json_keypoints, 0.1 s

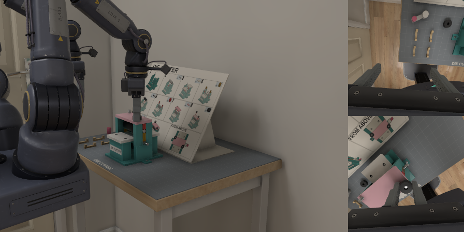R 365 -124 146, -1 1 -100, -65 -76 0, 26. L 339 199 170, 0 -1 -100, -10 -99 1, 110. Base. Camera -352 -1029 422, 67 70 -23, 72 -69 1
{"right": {"points": [366.2, -125.4, 266.0, 380.1, -106.6, 146.0, 350.1, -142.1, 146.0]}, "left": {"points": [339.2, 199.8, 290.1, 332.4, 134.5, 170.6, 345.6, 263.3, 169.6]}, "base": [0.0, 0.0, 0.000]}

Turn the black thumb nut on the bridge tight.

{"right": {"points": [366.6, -125.4, 265.6, 385.0, -118.6, 145.5, 347.2, -131.5, 145.6]}, "left": {"points": [339.1, 199.9, 290.1, 332.3, 134.6, 170.6, 345.6, 263.4, 169.6]}, "base": [0.1, -0.1, 0.000]}
